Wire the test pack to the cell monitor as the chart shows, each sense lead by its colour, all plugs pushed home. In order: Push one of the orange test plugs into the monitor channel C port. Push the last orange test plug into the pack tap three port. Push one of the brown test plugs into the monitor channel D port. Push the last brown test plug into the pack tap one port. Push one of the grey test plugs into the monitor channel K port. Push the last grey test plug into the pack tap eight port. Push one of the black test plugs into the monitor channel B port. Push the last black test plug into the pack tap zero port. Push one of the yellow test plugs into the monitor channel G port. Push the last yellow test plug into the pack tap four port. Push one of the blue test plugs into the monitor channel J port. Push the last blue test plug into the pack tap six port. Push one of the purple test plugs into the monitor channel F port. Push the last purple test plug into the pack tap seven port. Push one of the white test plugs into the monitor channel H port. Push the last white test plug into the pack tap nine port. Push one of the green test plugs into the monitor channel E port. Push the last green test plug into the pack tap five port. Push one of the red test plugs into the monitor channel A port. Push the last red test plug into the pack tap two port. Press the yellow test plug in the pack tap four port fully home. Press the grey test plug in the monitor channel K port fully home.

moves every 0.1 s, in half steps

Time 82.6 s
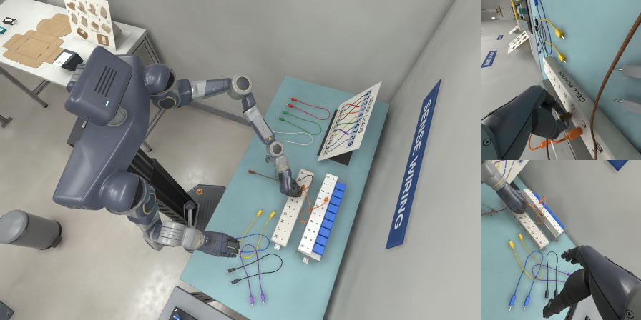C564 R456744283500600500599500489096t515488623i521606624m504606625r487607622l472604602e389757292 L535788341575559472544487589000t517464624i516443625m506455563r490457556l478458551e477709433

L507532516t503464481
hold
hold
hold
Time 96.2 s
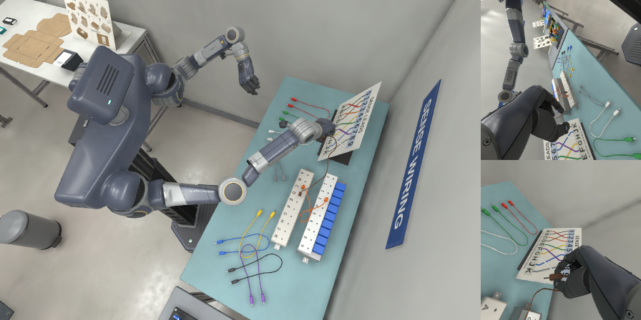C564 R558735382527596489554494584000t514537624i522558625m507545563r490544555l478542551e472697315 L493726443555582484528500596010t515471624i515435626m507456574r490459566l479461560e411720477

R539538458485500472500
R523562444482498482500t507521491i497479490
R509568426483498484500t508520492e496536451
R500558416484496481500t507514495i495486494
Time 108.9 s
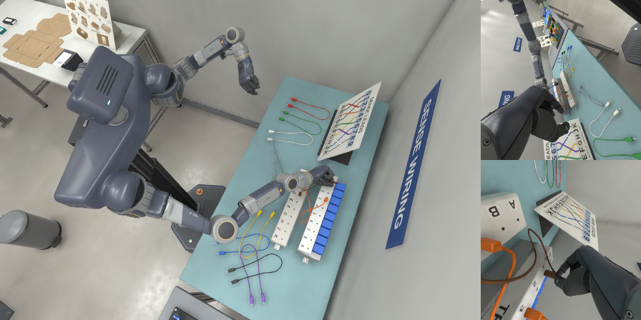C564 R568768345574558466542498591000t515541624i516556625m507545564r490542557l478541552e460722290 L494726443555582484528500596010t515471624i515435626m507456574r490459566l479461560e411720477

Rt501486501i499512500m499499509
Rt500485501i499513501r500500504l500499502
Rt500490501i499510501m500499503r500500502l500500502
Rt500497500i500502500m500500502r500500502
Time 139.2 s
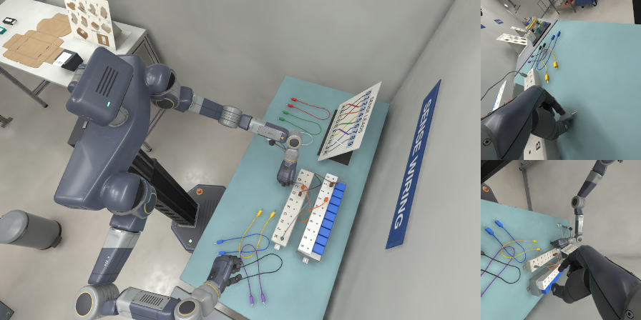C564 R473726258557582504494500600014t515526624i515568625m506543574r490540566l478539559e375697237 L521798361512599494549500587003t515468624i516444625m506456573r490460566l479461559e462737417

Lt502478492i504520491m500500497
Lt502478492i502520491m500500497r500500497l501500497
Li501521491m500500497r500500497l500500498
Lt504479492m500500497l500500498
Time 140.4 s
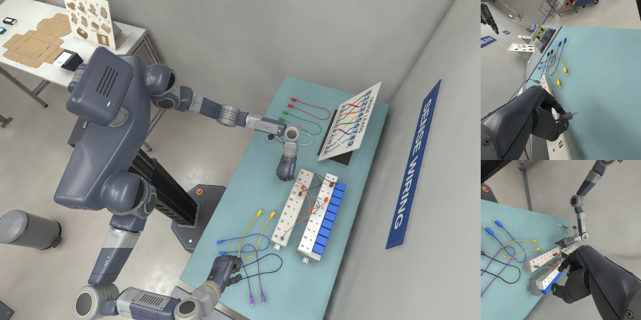C564 R473726258557582504494500600014t515526624i515568625m506543574r490540566l478539559e375697237 L523783359522596482552504585001t515466623i517444626m507456563r490459557l478459552e460739420

L522408472474508479500e508492501
L527410466477506478500r500498499e514490497
L527412466479504478500e516488493
L527412466479502478500
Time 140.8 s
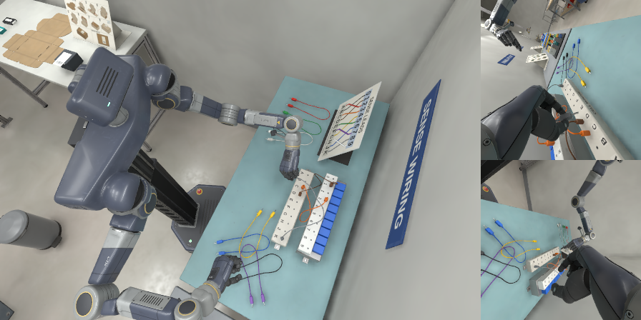C564 R473726258557582504494500600014t515526624i515568625m506543574r490540566l478539559e375697237 L528765352534588466557510582001t515466623i517444626m507455562r490458556l478458551e462737420

L528412464477502478500
L528416464479500478500
L527418459479498478500
L526430448478498476500
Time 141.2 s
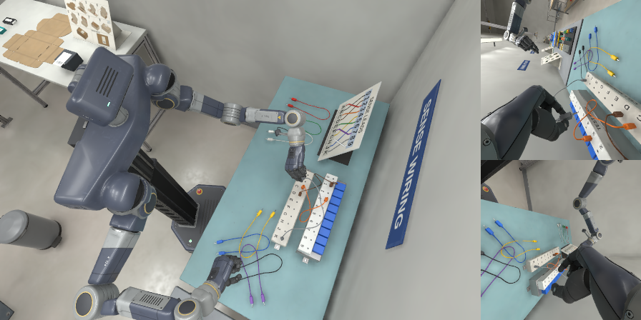C564 R473726259557582504494500600014t515526624i515568625m506543574r490540566l478539559e375697237 L536744342548573451559514579001t515466623i517444626m507455562r490457556l478458551e465734417

L523450438478496474500
L514492428480492475500
L504534422480490475500
L496558420483490478500
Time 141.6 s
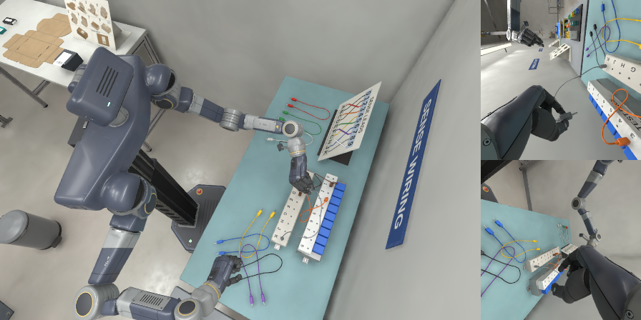C564 R473726258557582504494500600014t515526624i515568625m506543574r490540566l478539559e375697237 L540740326563554444558515580001t515466623i517444626m507455562r490457556l478458551e463737411

L491564423486490481500
L488556417488490482500
L488546409491488481500e473514446
L488528402492486482500e479506440
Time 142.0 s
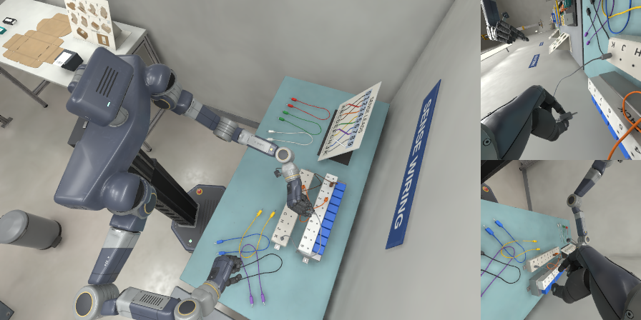C564 R473726259557582504494500600014t515526624i515568625m506543574r490540566l478539559e375697237 L539751307573540445554515583001t515466623i517444626m507455562r490457556l478458551e456741401

L487520404493484484500
L495538422495484485500
L500564448497484486500
L502568475499488491500
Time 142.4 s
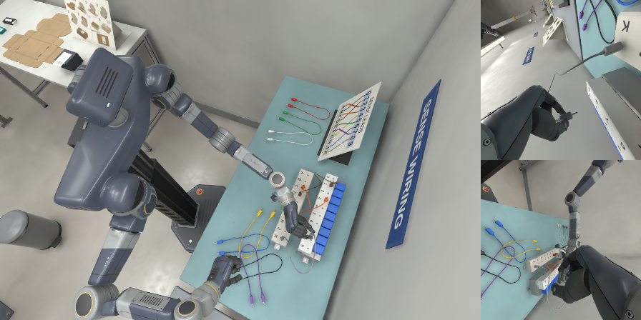C564 R473726258557582504494500600014t515526624i515568625m506543574r490540566l478539559e375697237 L539760289583530453545513588001t515466623i517444626m507455562r490457556l478458551e453741389

L500552494
L499526502
L497508503t505481493
hold
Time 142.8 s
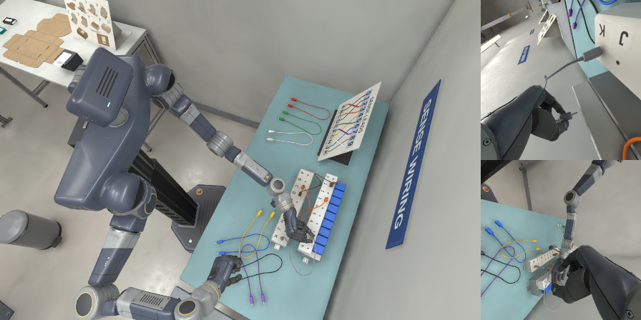C564 R474726259557582504494500600014t515526624i515568625m506543574r490540566l478539559e375697237 L539767288585528455544512589002t516466623i517444626m507455562r490457556l478458551e451740385

hold
hold
hold
hold
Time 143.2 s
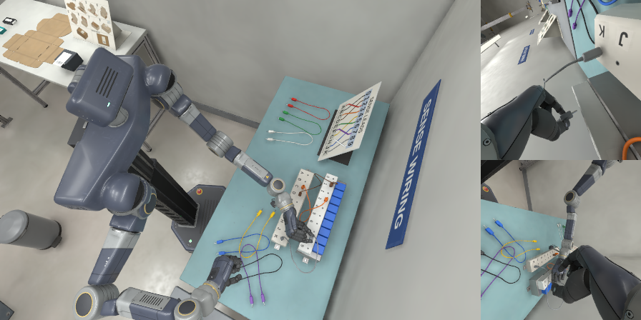C564 R473726258557582504494500600014t515526624i515568625m506543574r490540566l478539559e375697237 L539767288585529455544512589002t518466623i517444626m507455562r490457556l478458551e451740385

Lt501480493i503521490
hold
hold
hold
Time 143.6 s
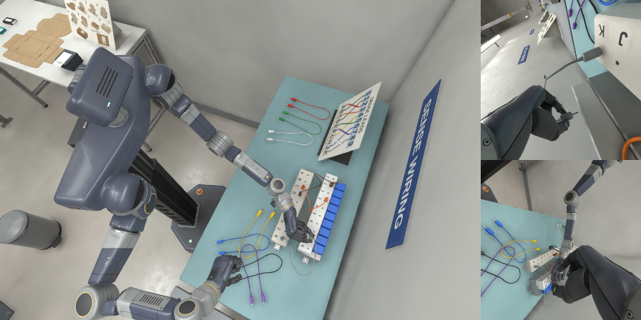C564 R473726258557582504494500600014t515526624i515568625m506543574r490540566l478539559e375697237 L539767288585529455544512589002t516466624i519445625m507455562r490457556l478458551e451740385

hold
hold
hold
L499498502506500496500t504479493i501521490
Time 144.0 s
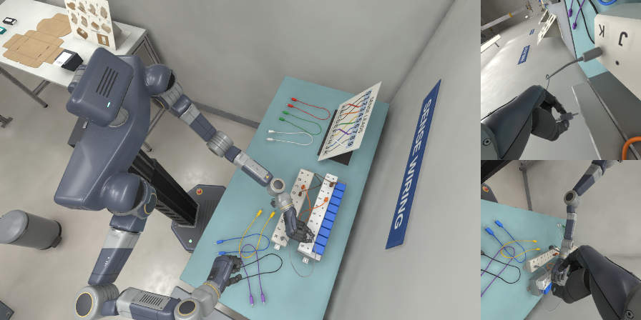C564 R473726258557582504494500600014t515526624i515568625m506543574r490540566l478539559e375697237 L539767288585529455544512589002t516467624i519445625m507455562r490457556l478458551e451740385

L499498502510500491500
L499498502512500492500
L497500501514500493500
L500498500513500490500
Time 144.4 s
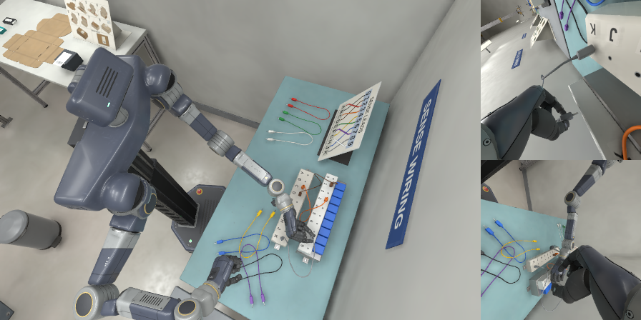C564 R473726258557582504494500600014t515526624i515568625m506543574r490540566l478539559e375697237 L540768288586528457544501590002t516467624i518445625m507455562r490457556l478458551e453740386

L500498500512500492500t505479492
L497500501
L498500504
L497506503500500500500
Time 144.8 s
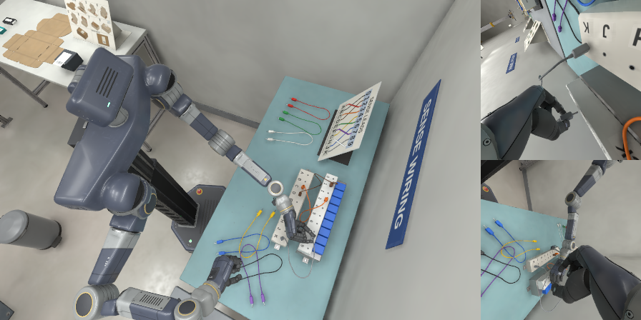C564 R473726258557582504494500600014t515526624i515568625m506543574r490540566l478539559e375697237 L540768288587527459544495590002t517467624i518445625m507455562r490457556l478458551e453739386

L497506503
L497506503
L498508504
hold
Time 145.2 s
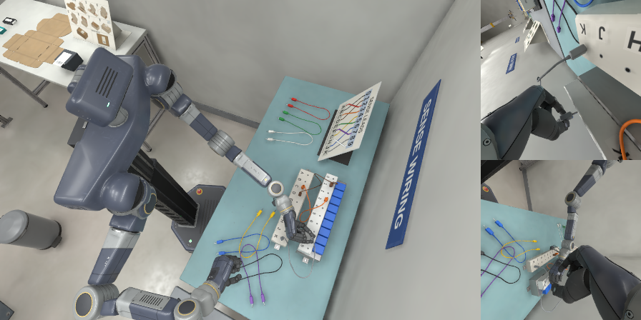C564 R473726258557582504494500600014t515526624i515568625m506543574r490540566l478539559e375697237 L540769288587526459544495590002t516466624i518445625m507455562r490457556l478458551e453739385

hold
hold
hold
L496500505
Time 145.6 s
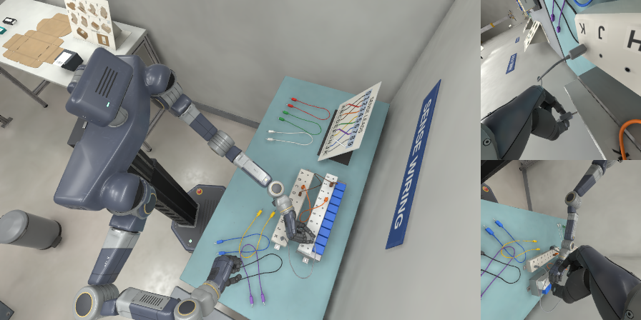C564 R473726258557582504494500600014t515526624i515568625m506543574r490540566l478539559e375697237 L540769288587526459544495590002t516466624i518445625m507455562r490457556l478458551e453739385

L496494505
L497490503
L498488504
L497488503
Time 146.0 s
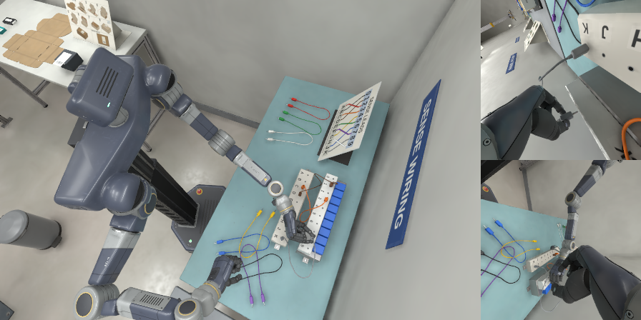C564 R474726258557582504494500600014t515526624i515568625m506543574r490540566l478539559e375697237 L540768288587527459544495590002t517467624i518445625m507455562r490457556l478458551e453739386

L497494503
hold
hold
hold
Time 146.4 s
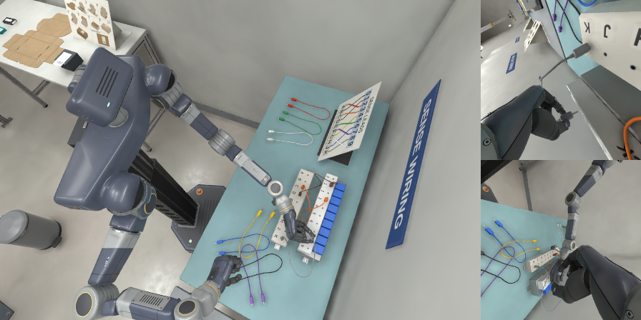C564 R473726258557582504494500600014t515526624i515568625m506543574r490540566l478539559e375697237 L540768288587527459544495590002t517467624i518445625m507455562r490457556l478458551e454739386

hold
hold
hold
L497496503493500501500
L498498504486500503500
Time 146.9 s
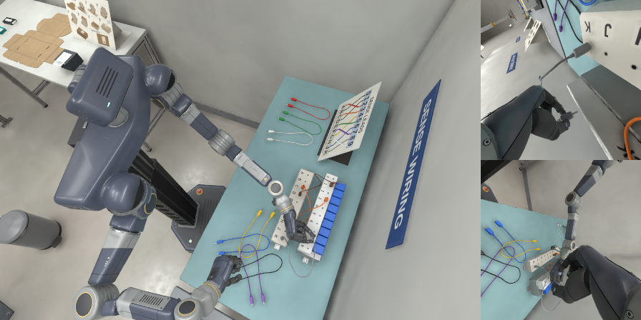C564 R473726258557582504494500600014t515526624i515568625m506543574r490540566l478539559e375697237 L540767288587526458544497590002t517467624i518445625m507455562r490457556l478458551e453739386

hold
L497500503496500498500
L497502503
L497506503
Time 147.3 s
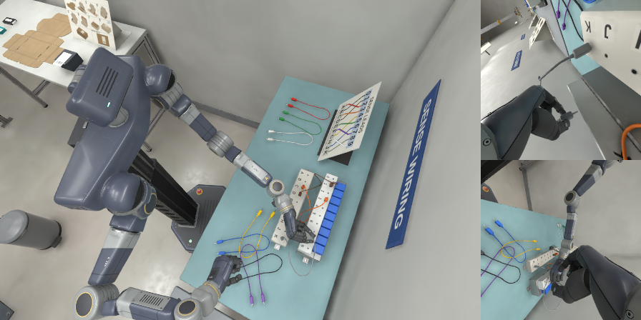C564 R473726258557582504494500600014t515526624i515568625m506543574r490540566l478539559e375697237 L540768288587525457544501590002t517467624i518445625m507455562r490457556l478458551e452740384

L498506504
L498506504
hold
hold
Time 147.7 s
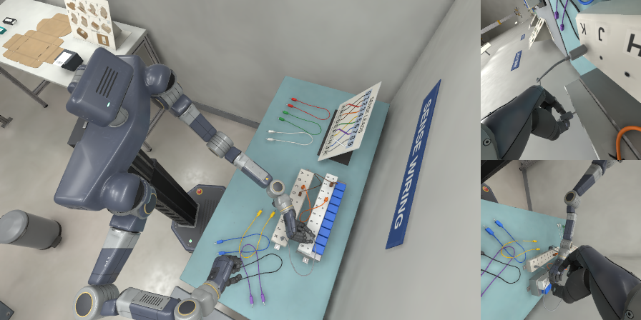C564 R473726258557582504494500600014t515526624i515568625m506543574r490540566l478539559e375697237 L540770288587524457544501590002t517467624i518445625m507455562r490457556l478458551e452739384

hold
hold
L498500504
L500506506t505469486i504529484m500500501
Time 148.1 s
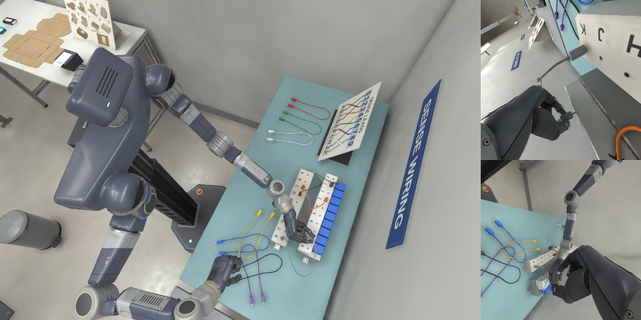C564 R473726258557582504494500600014t515526624i515568625m506543574r490540566l478539559e375697237 L540770288587524457544501590002t517467624i518445625m507455562r490457556l478458551e452739384

L503514510t506465482i506533480
L504524512t506463481i507535479
L504534512
L504538512
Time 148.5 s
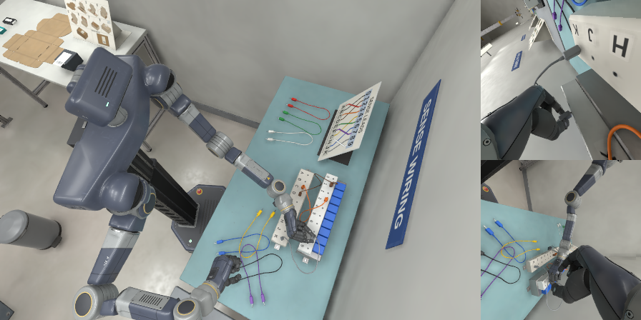C564 R473726259557582504494500600014t515526624i515568625m506543574r490540566l478539559e375697237 L541771289587523456545502590000t516464623i516443626m507455563r490457556l478458551e452738382

L501534513t504466482i508538477m500500499
L501530513505498509500
L504526512509498519500
L504516510512498524500
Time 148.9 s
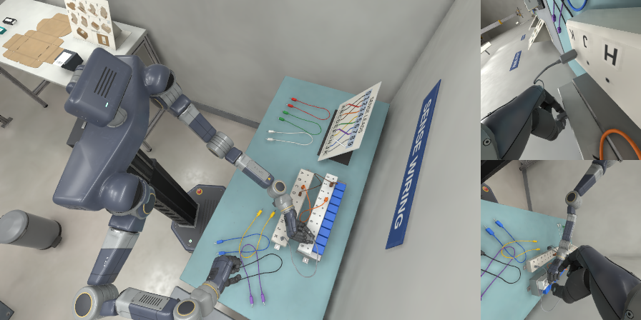C564 R473726258557582504494500600014t515526624i515568625m506543574r490540566l478539559e375697237 L541774289585529457545502589000t511461622i516441626m507455562r490457556l478458551e453737382

L504508510514498523500t509469485
L506508511514498523500
L506508511514498525500
L505508509514498525500
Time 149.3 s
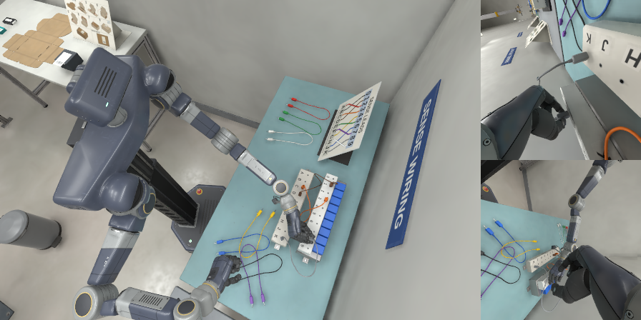C564 R473726258557582504494500600014t515526624i515568625m506543574r490540566l478539559e375697237 L541774289579546460544502590000t511461622i515440627m507455562r490457556l478458551e459733385

L505510509514498525500
L507510509511500520500
L504512510
Lt508471485i509542476
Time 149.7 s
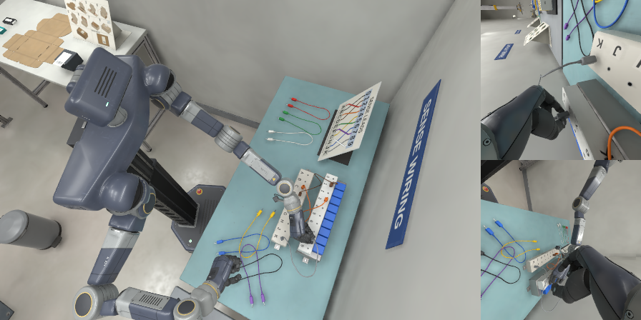C564 R473726258557582504494500600014t515526624i515568625m506543574r490540566l478539559e375697237 L541774289573558463544502590000t512460622i515440627m507455562r490457556l478458551e463728383

L503514510504498502500
hold
hold
L500506504502500501500t504485494i504523491
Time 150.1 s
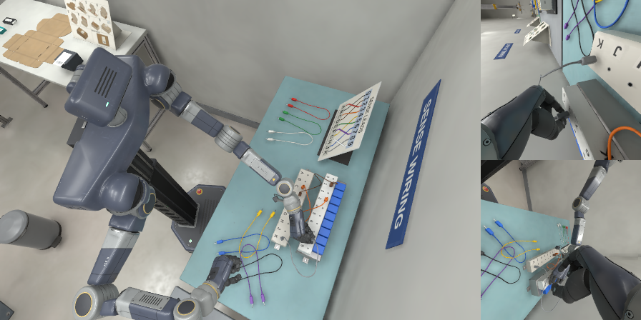C564 R473726259557582504494500600014t515526624i515568625m506543574r490540566l478539559e375697237 L541774289573558463544502590000t512461622i515440627m507455562r490457556l478458551e463728384

L496498500500500500500t500499500i500501500
Lt500501500i500498500
L497498501t500502500i500497500
Lt500503499i500497499
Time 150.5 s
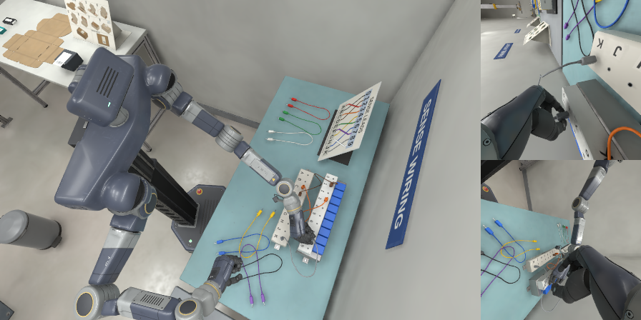C564 R474726259557582504494500600014t515526624i515568625m506543574r490540566l478539559e375697237 L541774289573558463543502590002t512463622i515437627m507455562r490457556l478458551e463729384

Lt501508501i499493499m500500502r500501502l500501501
Lt502510501i499494499m500503504r500503503l501503503
Lt503507502i500497500m500500505r500502506l501502505
Li500501500m500502506r500501504l500501503
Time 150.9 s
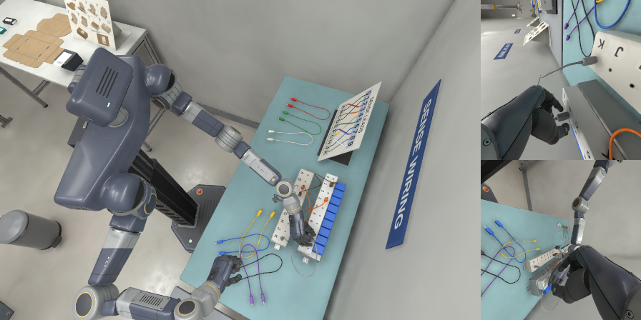C564 R473726258557582504494500600014t515526624i515568625m506543574r490540566l478539559e375697237 L541774289573558463544502590015t514473624i515431626m507456567r490460561l479461555e463728384

L497496503m500500507l500500502
L497496503r500500502l500500502
Lm499499503
Lm499499502r500500502
Lr500500502l500500502
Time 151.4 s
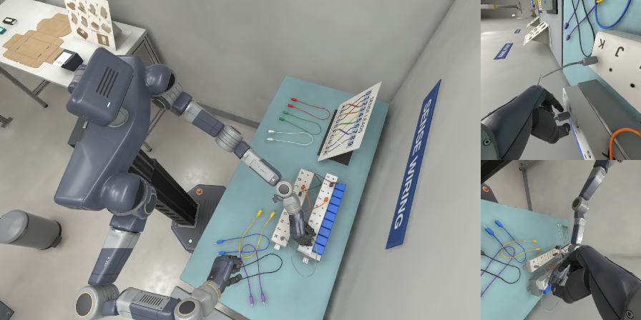C564 R473726258557582504494500600014t515526624i515568625m506543574r490540566l478539559e375697237 L541773289573558463544502590014t515473624i515432626m506457573r490460563l478461557e463728384

R493492506 L493488506m500500501r500500502
R484482513 L485470509r500500502e496514520
R469476524 L471450514498498504500l501500501
R447474539e457492515 L456432517499494513500
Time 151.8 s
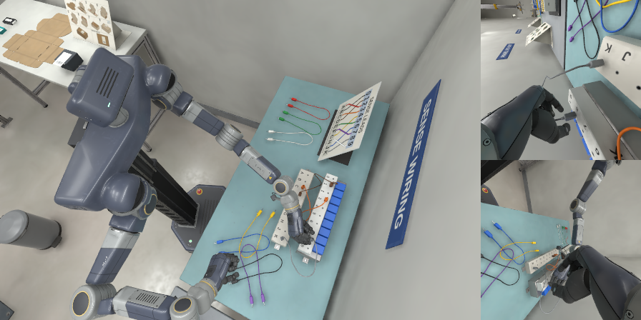C564 R471724260557582504494500600014t515526624i515568625m506543574r490540566l478539559e372696238 L539769290573558463544502590014t515473624i515432626m506457574r490460566l478461559e463732389

R436474545e452508522 L450432516501490520500
R436478545500498500500e480574528 L455442514498486525500
R441484543e509628536 L459454511497484529500
R439488542e525632545 L459460509498484532500
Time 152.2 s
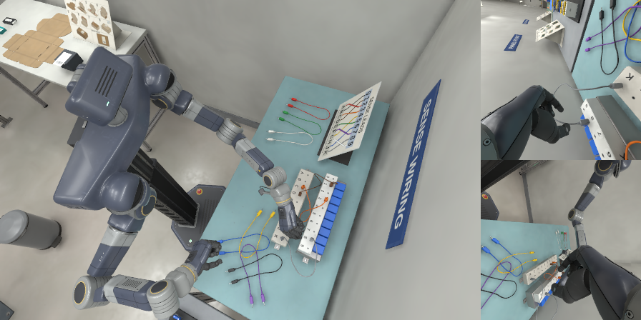C564 R457718271558581504493500600014t515526624i515568625m506543574r490540566l478539559e366710245 L528755293565570469533510594014t515473624i515432626m506457574r490460566l479461560e463733395

R439488544e527606546 L456464508499484534500
R447490539e522572535 L451466510499482534500
R460492529499500502500e517542522 L448470511497482533500
R478494517e511520509 L449476509497482533500
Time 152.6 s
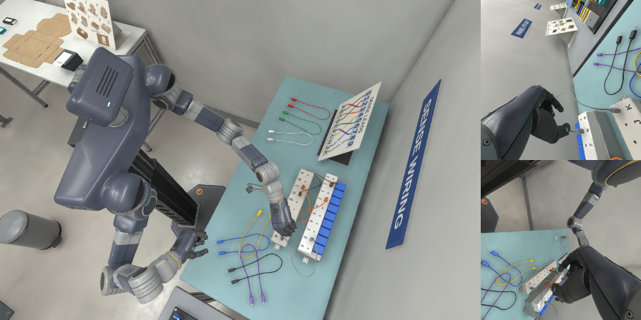C564 R446716278558582504493500600014t515526624i515568625m506543574r490540566l478539559e370727253 L517749295548584476517518597014t515473624i515432626m506457574r490460566l479461560e463734395

R493498506 L449480507499484534500
L448484505499484534500
L450486506500482532500
L451488508500482532500
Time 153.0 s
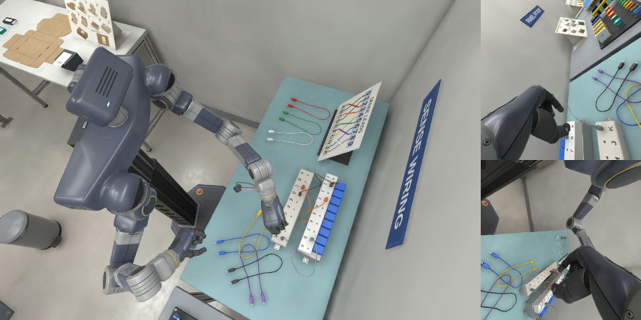C564 R446716278557582504493500600014t515526624i515568625m506543574r490540566l478539559e371728253 L506746297529594481500520598014t515473624i515432626m506457574r490460566l479461560e461735394

L451490508497484533500
L451492508497484533500
L454492507499482534500
L458494507499482534500
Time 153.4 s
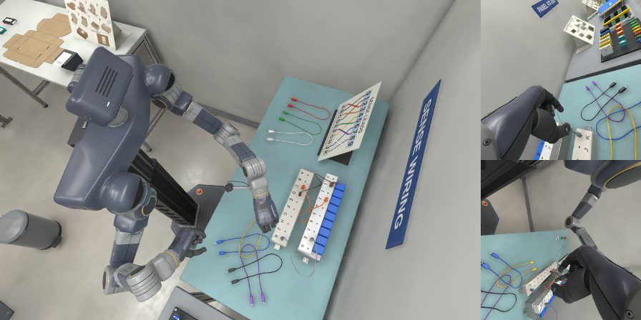C564 R445716279557582504493500600014t515526624i515568625m506543574r490540566l478539559e371728253 L495744298507598482482519596014t515473624i515432626m506457574r490460566l479461560e459737393

L463496506499484534500
L464496505498484532500e479512483
L467494506498484532500e452524454
L472496506499484534500e430524433
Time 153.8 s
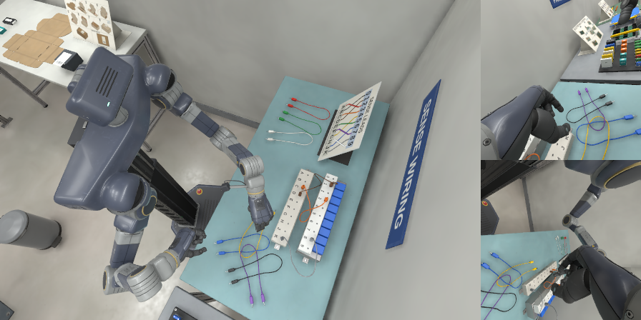C564 R446716279557582504493500600014t515526624i515568625m506543574r490540566l478539559e371728253 L487743299485597480465514593014t515473624i515432626m506457574r490460566l479461560e453740388

L474498505499482534500e427514425
L482500506500482532500e432502429
L489502506500484530500e443494433
L496502505498488525500e460488449
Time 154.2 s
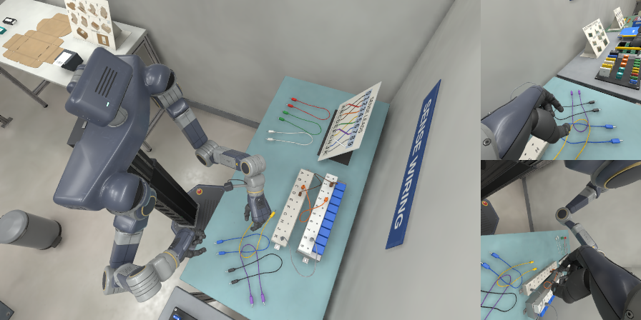C564 R445716278557582504493500600014t515526624i515568625m506543574r490540566l478539559e371728253 L482743299464590476451504587014t515473624i515432626m506457574r490460566l479461560e438742373

L498502506499490517500e475488466
L500498504501494509500
hold
hold
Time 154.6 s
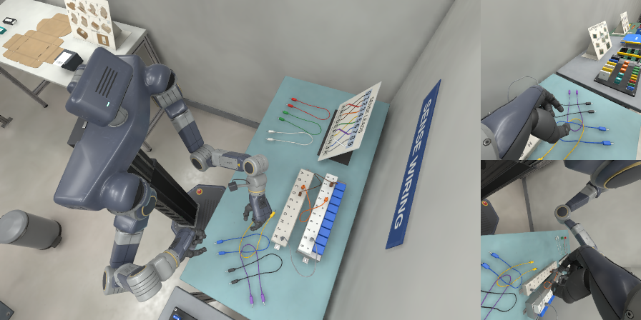C564 R446716278557582504493500600014t515526624i515568625m506543574r490540566l478539559e371728253 L482743300457587474447499585014t515473624i515432626m506457574r490460566l479461560e435740369

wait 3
R497498503 L499500502
R496496505
hold
R498498504 L497500503
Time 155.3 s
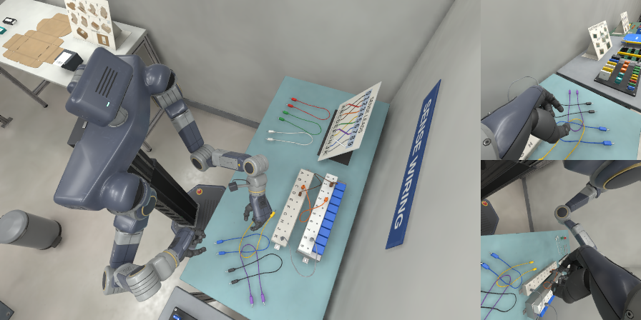C564 R445716279557582504493500600014t515526624i515568625m506543574r490540566l478539559e371728253 L482743299457587474447499585014t515473624i515432626m506457574r490460566l479461560e435740369

hold
hold
B501500495
B505499482
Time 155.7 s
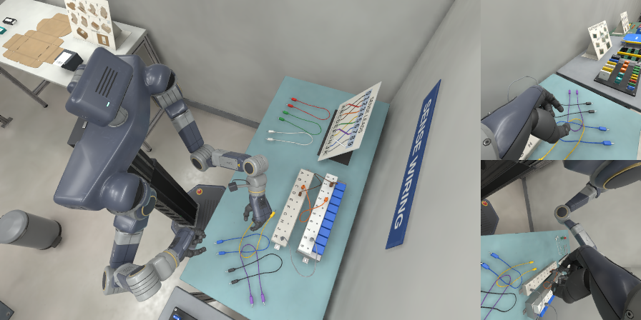C564 R445716278557582504493500600014t515526624i515568625m506543574r490540566l478539559e371728253 L482744299457587474448499585014t515473624i515432626m506457574r490460566l479461560e435740369

B510497465
B514495450
B516494440
B517494436
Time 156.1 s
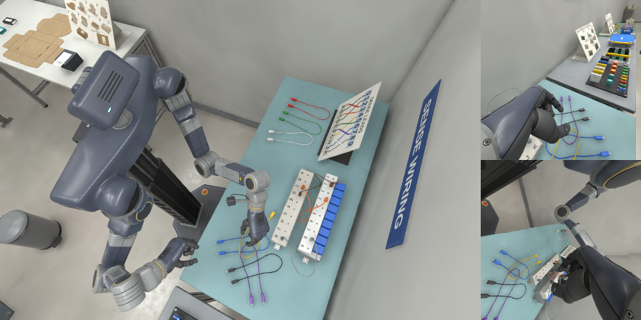C564 R438716268557582496507500600014t515526624i515568625m506543574r490540566l478539559e361728253 L477744283454587481460499592014t515473624i515432626m506457574r490460566l479461560e441740359

B517494436
B516495441
B513496452
B508498468
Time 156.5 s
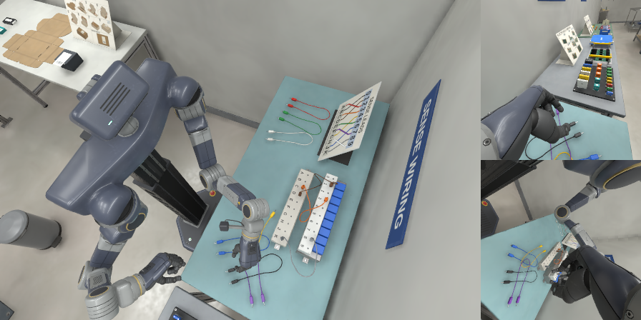C564 R428716257556582487523500597014t515526624i515568625m506543574r490540566l478539559e348728256 L469744266451587488475499597014t515473624i515432626m506457574r490460566l479461560e446740346

B504499485
hold
hold
hold
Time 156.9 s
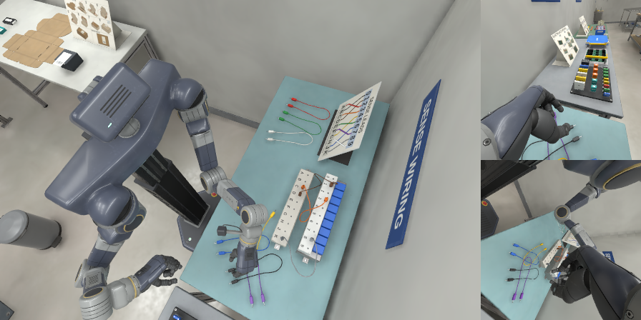C564 R425716256555582484527500596014t515526624i515568625m506543574r490540566l478539559e347728256 L467743263451587490480499598014t515473624i515432626m506457574r490460566l479461560e447740344

hold
hold
L501512503
L503528508
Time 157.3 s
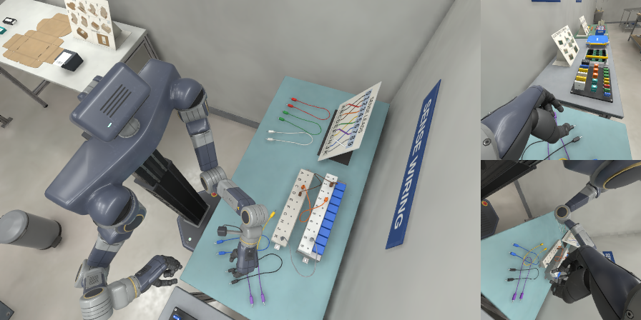C564 R426716255555582484527500596014t515526624i515568625m506543574r490540566l478539559e347728256 L467745262451587490479499598014t515473624i515432626m506457574r490460566l479461560e447740344

L504554510
L507576509
L505588509
L506588507
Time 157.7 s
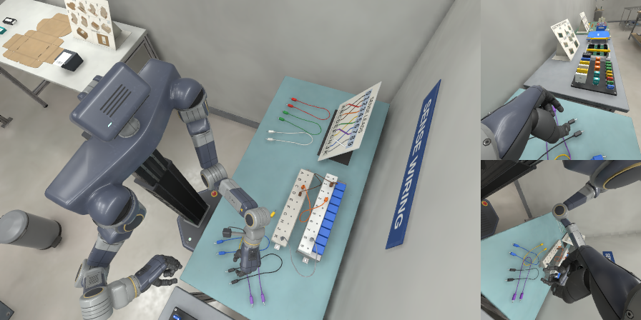C564 R426716255555582484527500596014t515526624i515568625m506543574r490540566l478539559e347728256 L468760264451587491480499598014t515473624i515432626m506457574r490460566l479461560e446745350

L504588506
L501588507e489514521
L497588507e488512519
L494584504e491510518
